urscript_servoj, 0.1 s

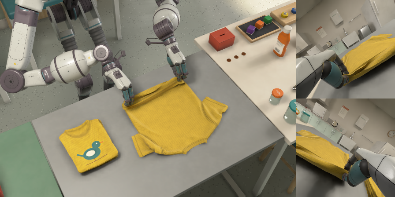R joints 56 38 -57 130 -9 -85 66, 626 -68 52, 35 -1 -94, 93 -3 35, 0, tips 22 51 152, 29 71 154, 5 69 154. L joints 29 39 -18 132 5 -65 39, 631 225 53, 35 -1 -94, -94 3 -35, 0, tips 21 -50 152, 29 -70 154, 6 -68 153. Torso joints 420. Base. Camera 1600 -558 1432, -53 33 -78, 53 85 -1
servoj([0.9718, 0.6596, -1.0030, 2.2705, -0.1595, -1.4819, 1.1568]) # right
rq_move(255) # right
set_thumb([0.022, 0.051, 0.152]) # right
set_index([0.029, 0.071, 0.154]) # right
set_middle([0.005, 0.069, 0.154]) # right
servoj([0.5012, 0.6885, -0.3155, 2.2979, 0.0946, -1.1409, 0.6886]) # left
rq_move(255) # left
set_thumb([0.021, -0.050, 0.152]) # left
set_index([0.029, -0.070, 0.154]) # left
set_middle([0.006, -0.068, 0.153]) # left
set_torso([0.420])
set_base([0.000, 0.000, 0.0000])

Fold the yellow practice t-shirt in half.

servoj([0.9621, 0.6622, -1.0013, 2.2813, -0.1578, -1.4877, 1.1590]) # right
set_thumb([0.025, 0.079, 0.139]) # right
set_index([0.029, 0.050, 0.145]) # right
set_middle([0.006, 0.061, 0.150]) # right
servoj([0.4932, 0.6908, -0.3157, 2.3073, 0.0951, -1.1520, 0.6889]) # left
set_thumb([0.026, -0.077, 0.139]) # left
set_index([0.030, -0.051, 0.146]) # left
set_middle([0.007, -0.061, 0.149]) # left
